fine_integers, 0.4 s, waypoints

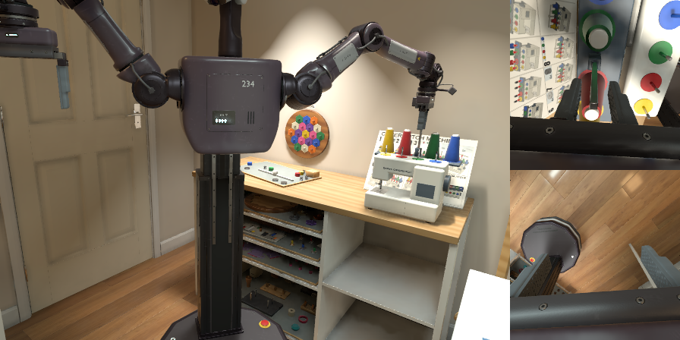R 399 -433 1201, 0 0 -100, 0 -100 0, 110. L -54 803 1085, -1 0 -100, 62 -79 0, 32. Base. Camera 1103 -218 1251, -93 27 -25, 27 96 3
39887,-43300,120057,-31412,-1,30,11000,-5378,80288,108535,-29702,-10224,145,3212,0,0,0

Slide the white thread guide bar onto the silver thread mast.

39883,-43309,120060,-31406,-1,16,11000,-7747,77272,111118,-29150,-11882,104,3209,-1,1,0
